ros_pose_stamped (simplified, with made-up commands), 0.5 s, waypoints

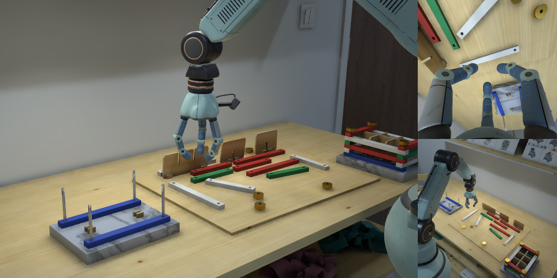R 525 172 122, 2 1 -100, -66 75 0, 40, tips 0 -28 147, 24 14 146, -24 14 147. Base. Camera -398 964 514, 72 -64 -28, -66 -75 1
pose: {position: {x: 0.5246, y: 0.1724, z: 0.1220}, orientation: {x: -0.351, y: 0.936, z: 0.002, w: 0.010}}
gripper: {position: 0.0403}
thumb: {thumb_x: 0.0000, thumb_y: -0.0282, thumb_z: 0.1470}
index: {index_x: 0.0245, index_y: 0.0145, index_z: 0.1462}
middle: {middle_x: -0.0241, middle_y: 0.0139, middle_z: 0.1465}
base: {forward: 0.0000, left: 0.0000, turn_left: 0.000}

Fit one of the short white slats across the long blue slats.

pose: {position: {x: 0.5164, y: 0.0805, z: 0.0780}, orientation: {x: -0.204, y: 0.979, z: 0.001, w: 0.002}}
thumb: {thumb_x: 0.0000, thumb_y: -0.0280, thumb_z: 0.1473}
index: {index_x: 0.0250, index_y: 0.0145, index_z: 0.1468}
middle: {middle_x: -0.0242, middle_y: 0.0139, middle_z: 0.1465}
